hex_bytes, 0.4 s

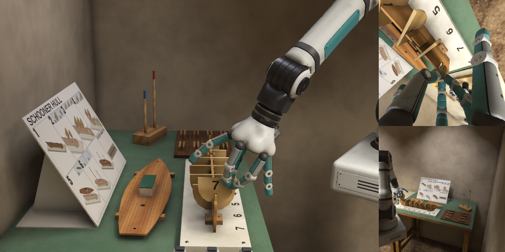R 92 382 873, -43 90 1, -3 -1 -100, 3, tips 0 -8 146, 98 -32 141, 6 8 147, -6 8 146, -90 -29 145. Base. Camera 517, 0 28 96, 100 -1 0

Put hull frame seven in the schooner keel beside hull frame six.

88F7FD933800800800FFF800800800800800800800800800800800800800800800800800800
